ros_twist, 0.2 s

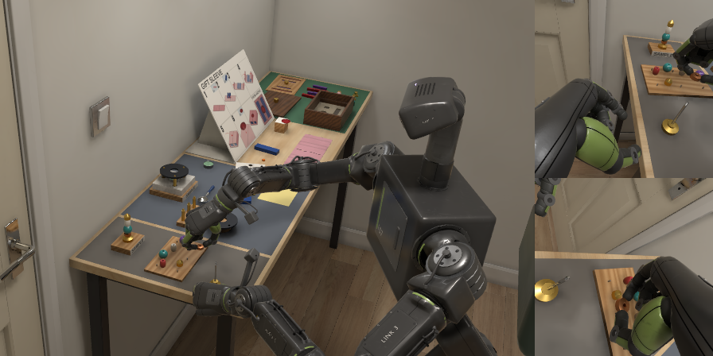R 507 -244 68, 6 -19 -98, 95 31 0, 6, tips 18 32 106, 18 61 108, 6 44 67, -10 41 60, -21 40 54. L 483 -73 49, -16 -69 -70, -97 25 -3, 23, tips 15 -20 124, 15 -73 125, 6 -43 74, -10 -40 66, -21 -39 59. Base. Camera 622 1174 1094, -17 -85 -49, -99 15 8

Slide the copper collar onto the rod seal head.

right_twist: {linear: {x: -0.095, y: 0.149, z: 0.068}, angular: {x: -0.02, y: 0.02, z: -0.31}}
right_gripper: {position: 0.003}
right_thumb: {thumb_x: 0.000, thumb_y: 0.000, thumb_z: 0.000}
right_index: {index_x: 0.000, index_y: 0.000, index_z: 0.000}
right_middle: {middle_x: 0.000, middle_y: 0.000, middle_z: 0.000}
right_ring: {ring_x: 0.000, ring_y: 0.000, ring_z: 0.000}
right_little: {little_x: 0.000, little_y: 0.000, little_z: 0.000}
left_twist: {linear: {x: 0.000, y: 0.002, z: 0.000}, angular: {x: 0.00, y: 0.00, z: 0.00}}
left_gripper: {position: 0.023}
left_thumb: {thumb_x: 0.000, thumb_y: 0.000, thumb_z: 0.000}
left_index: {index_x: 0.000, index_y: 0.000, index_z: 0.000}
left_middle: {middle_x: 0.000, middle_y: 0.000, middle_z: 0.000}
left_ring: {ring_x: 0.000, ring_y: 0.000, ring_z: 0.000}
left_little: {little_x: 0.000, little_y: 0.000, little_z: 0.000}
cmd_vel: {linear: {x: 0.000, y: 0.000}, angular: {z: 0.00}}
